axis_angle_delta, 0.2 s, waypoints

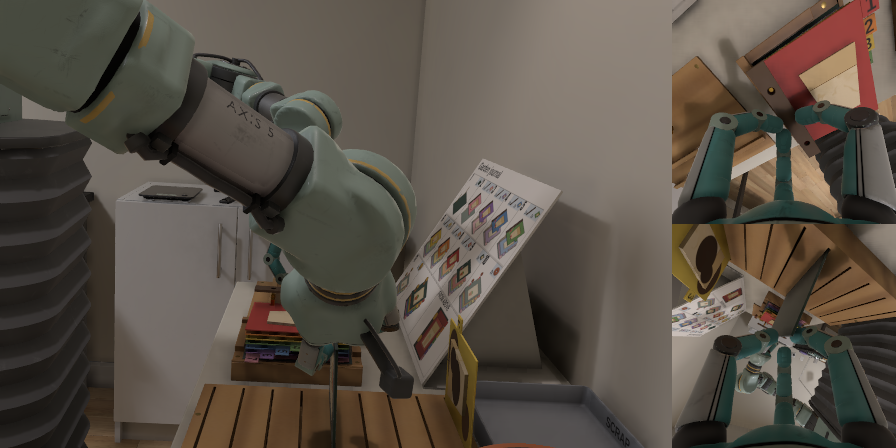R 500 -248 942, 8 79 -60, -100 8 -3, 16, tips 0 -16 146, 14 8 146, -13 8 146. L 496 88 885, 2 -13 -99, -10 -99 13, 14, tips 0 22 133, 5 -7 132, -12 -7 130. Base. Camera 414 -905 1168, 12 98 -18, 99 -11 6

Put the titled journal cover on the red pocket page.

right position: 0.1 0.0 -1.6; rotation: -0.45 -0.76 -0.46 0.1; gripper: 1.0; thumb: 0.0 0.3 0.0; index: -0.4 -0.2 0.0; middle: 0.3 -0.2 0.0
left position: 0.1 0.1 -1.0; rotation: 0.12 0.83 0.54 0.3; gripper: 0.0; thumb: 0.0 -0.4 -0.2; index: -0.2 0.5 -0.3; middle: 0.0 0.0 0.0
base: 0.0 0.0 0.0
